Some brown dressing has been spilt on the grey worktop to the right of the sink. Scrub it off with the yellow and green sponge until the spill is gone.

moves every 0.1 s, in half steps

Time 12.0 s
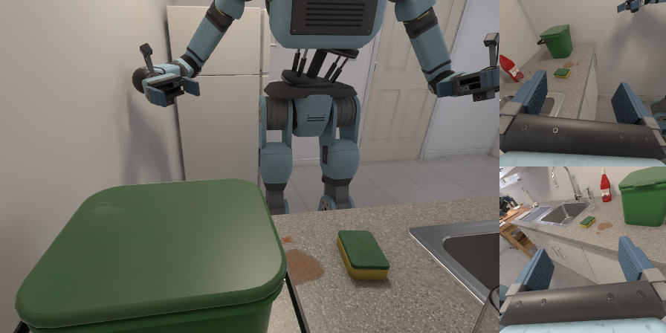C525 R457531427573509433432513428094e435524558 L631524424407507464469537588094e698537537

hold
R510506498498506502500
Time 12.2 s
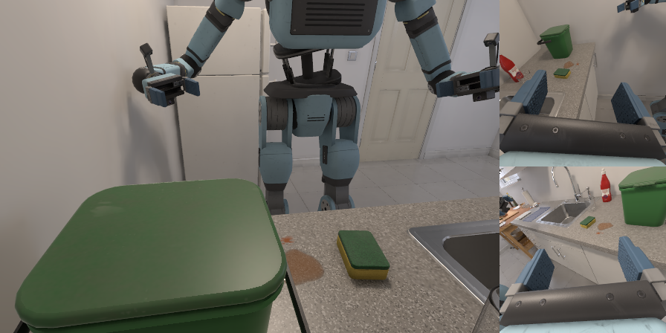C525 R457531427573509433432513428094e435524558 L631524424407507464469537588094e698537537

R524518495496514504500
R546532491498518506500
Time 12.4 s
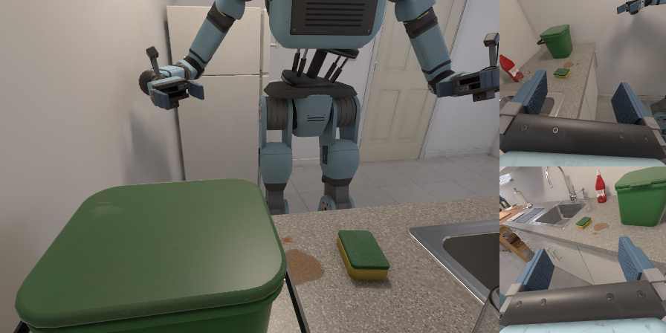C525 R461533426568509428427510432094e438526559 L631524424407507464469537588094e698537537

R568544482504520512500
R577550470510516516500
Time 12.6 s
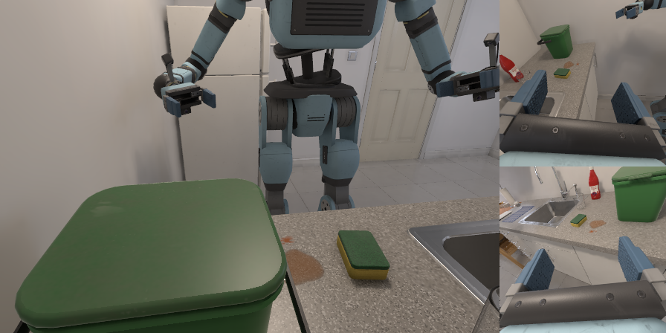C525 R469539424562515423422508438094e440527560 L631524425407507464469537588094e698537537

R577550458517512520500
R569544452521506519500e404462423
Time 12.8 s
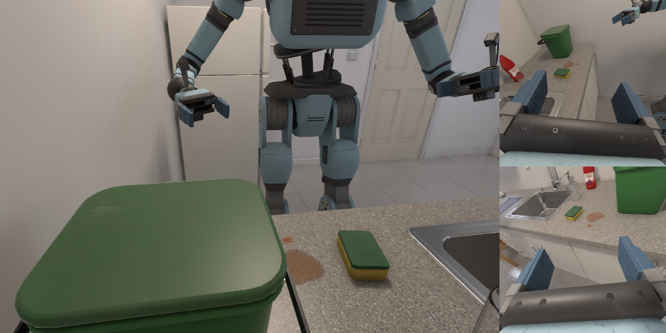C525 R478544419558524422419506442094e434525555 L631524425407507464469537588094e698537537

R559534454520502517500e436486416
R555530453521500519500e502536426
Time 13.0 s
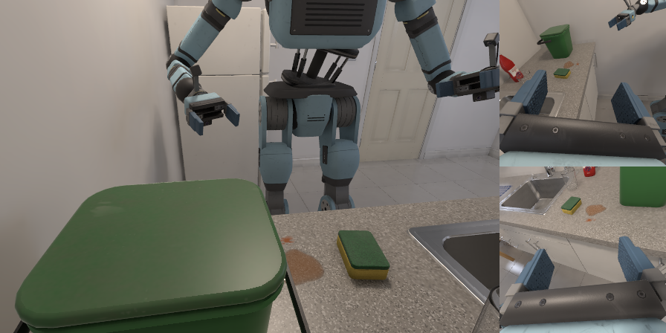C525 R482547415556531424419505442094e427524546 L631524424407507464469537588094e698537537

R558528442525500521500
R560528432531500523500
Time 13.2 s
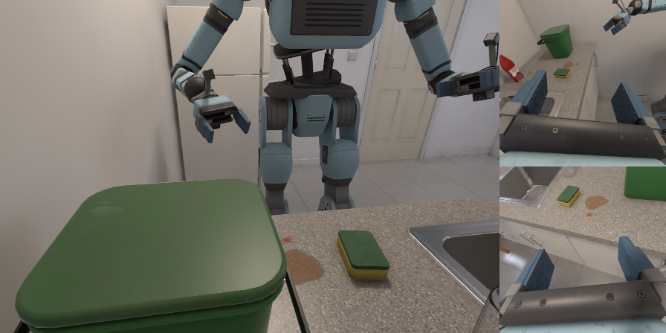C525 R491551407553546428418504443094e432532537 L631524425407507464469537588094e698538537

R560526426531500523500
R556522424531500521500
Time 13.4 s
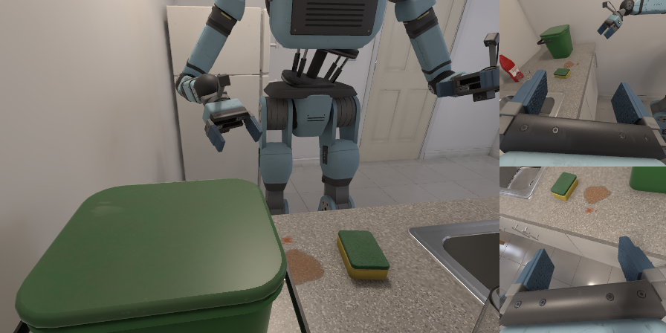C525 R498554398548558434418503443094e439540525 L631524424407507464469537588094e698538537

R556520426529500521500
R558518428527502519500
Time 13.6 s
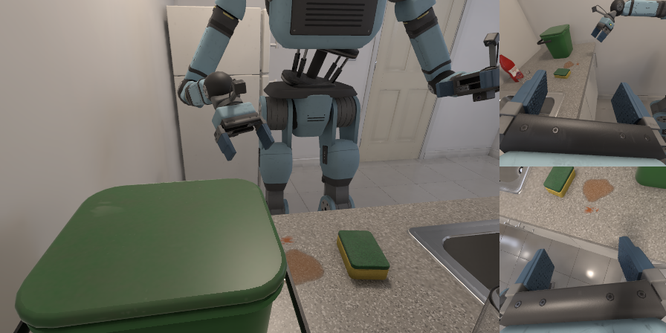C525 R504556390543568441418503443094e445544511 L631524424407507464469537588094e698538537

R560514428524504517500
R560512428522506515500
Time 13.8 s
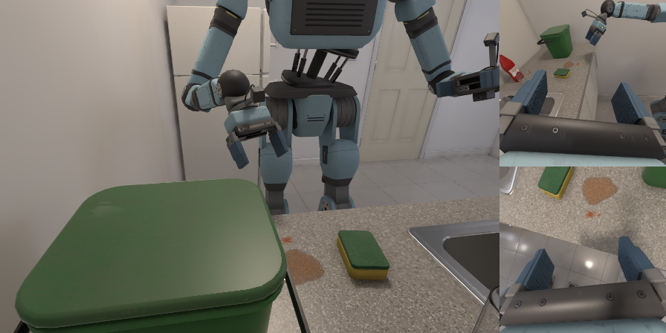C525 R511558382537576447416503445094e451546498 L631524424407507464469537588094e698538537

R562514428520510511500
R564514430516514510500e582506410
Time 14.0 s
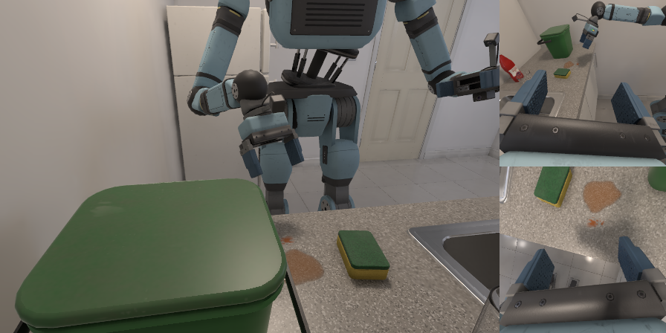C525 R518560374531581451414503450094e459547486 L631524424407507464469537588094e698538537

R568512434514516508500e580500418
R572512438510520506500e552482413
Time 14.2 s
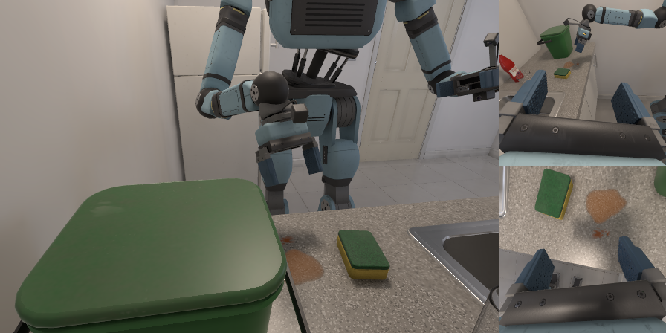C525 R526561367526585454410503456094e468547477 L631524424407507464469537588094e698537537

R574514440508522506500e526466409
R574516442506526504500e524460409
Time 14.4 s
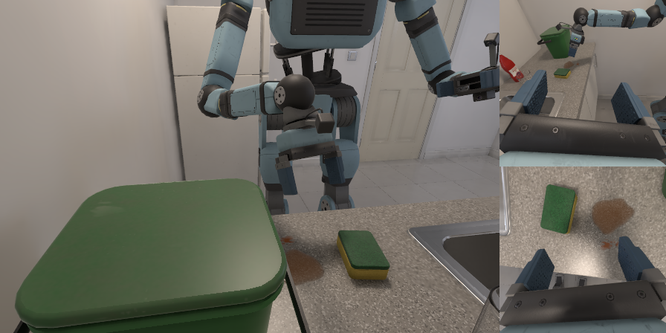C525 R535563360520587454407502464094e471543466 L631524424407507464469537588094e698537537

R579516448502530502500e532460415
R579516456500532502500e538460423
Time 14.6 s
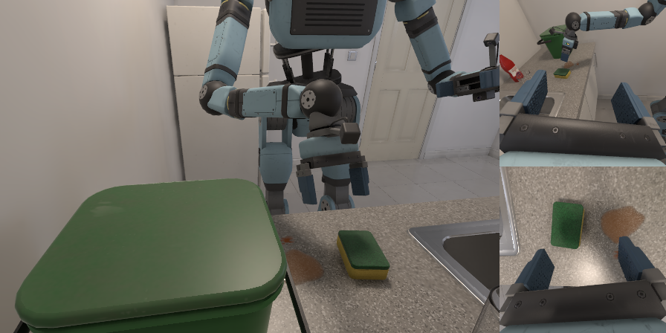C525 R544565354513587453403501476094e475539456 L631524424407507464469537588094e698537537

R571514464500534502500e534456429
R555514474500534500500e524454433
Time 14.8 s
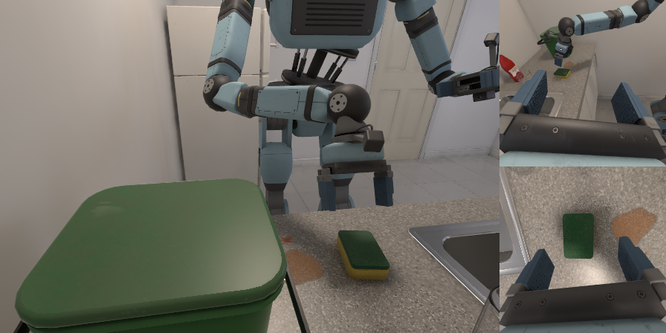C525 R549566351507587452401500486094e480534448 L631524424407507464469537588094e698537537

R538510485500526500500e517462450
R522506491500518500500e513474468
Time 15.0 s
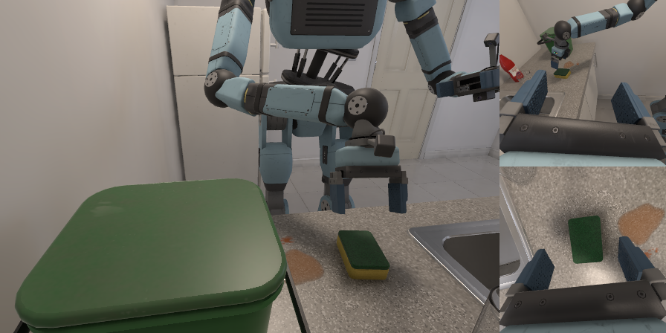C525 R554567349502587451400500497094e482529442 L631524424407507464469537588094e698538537

R512502496e508486484
R504500500500502500500
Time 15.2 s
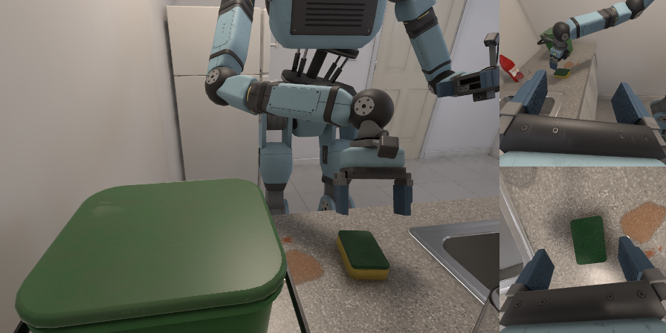C525 R555567349500587451400500501094e483528440 L631524424407507464469537588094e698537537

hold
hold
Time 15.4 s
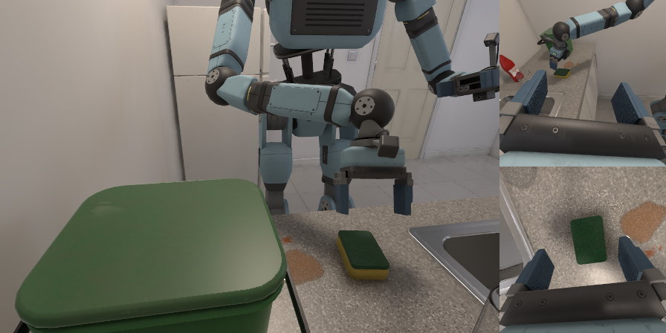C525 R555567349500587451400500501094e483528440 L631524424407507464469537588094e698537537

R494524494e490488490
R488550488500502500500e483476480
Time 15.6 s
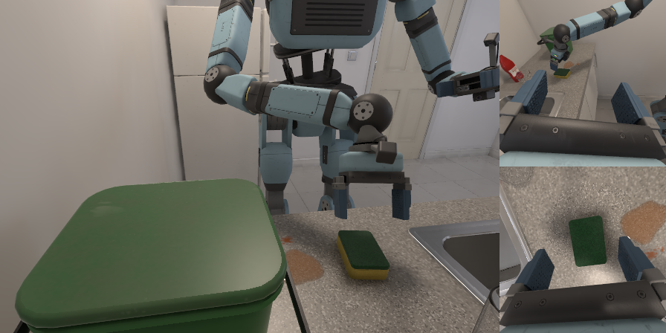C525 R554571348499587451400500501094e482527439 L631524425407507464469537588094e698537537

R488566488e489476478
R492570490e499478480
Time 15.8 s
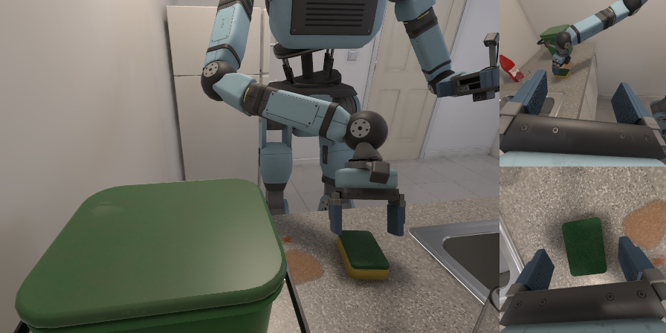C525 R553579347499587451400500502094e481524437 L631524424407507464469537588094e698537537

R496554494e502480482
R500534496e502484484
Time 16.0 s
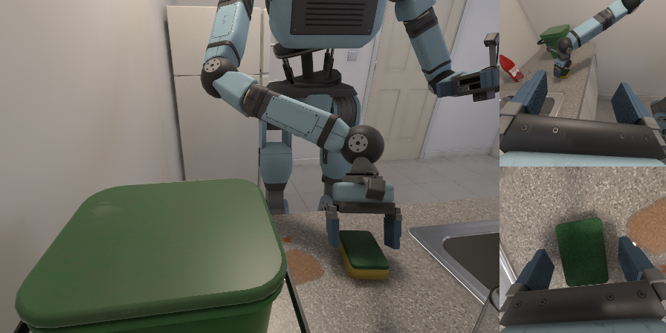C525 R553584346499587451400500502094e481521435 L631524424407507464469537588094e698537537

R498518500e500492492
hold
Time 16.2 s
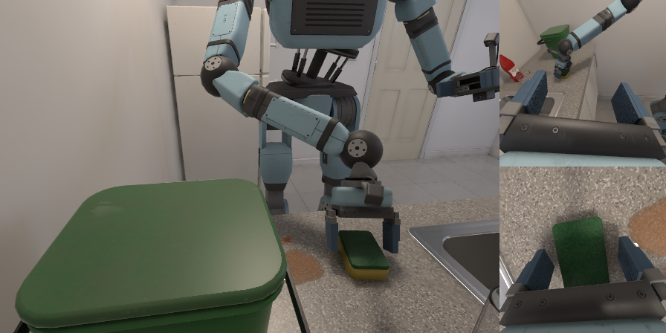C525 R553585346499587451400500502094e481520434 L631524424407507464469537588094e698537537

hold
R500500500500502500460
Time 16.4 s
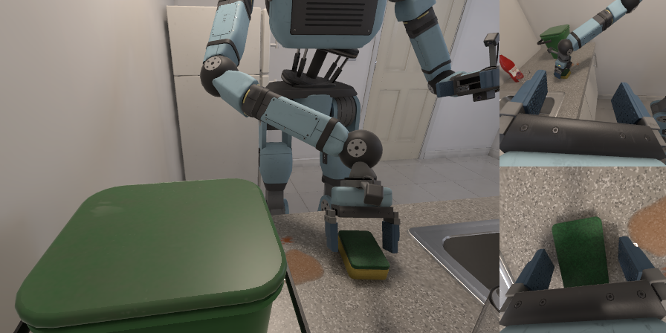C525 R553585346499587451400500502094e481520434 L631524424407507464469537588094e698537537

R500500500500502500460
R502500500500500500460
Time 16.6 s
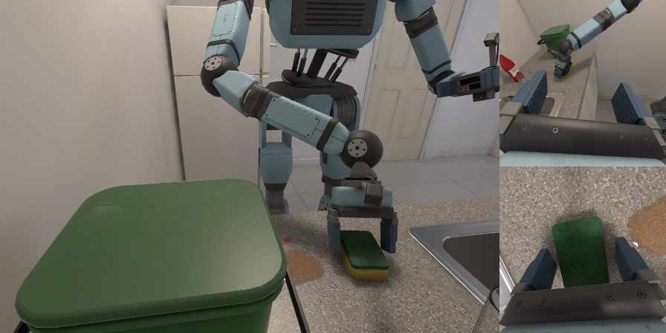C525 R553585346499587451400500503086e482520434 L631524424407507464469537588094e698537537

R500500500500500500460
R500500500500500500471
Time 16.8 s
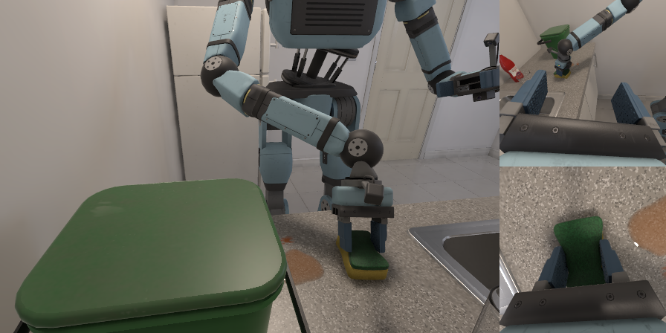C525 R553585346499587451400500503039e482520434 L631524424407507464469537588094e698537537

hold
R498502500
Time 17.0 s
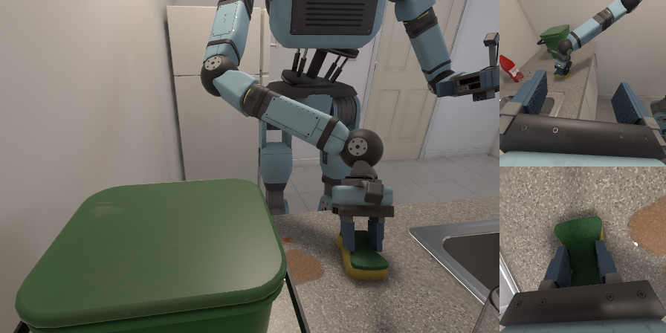C525 R553585346499587451400500502037e482520434 L631524425407507464469537588094e698537537

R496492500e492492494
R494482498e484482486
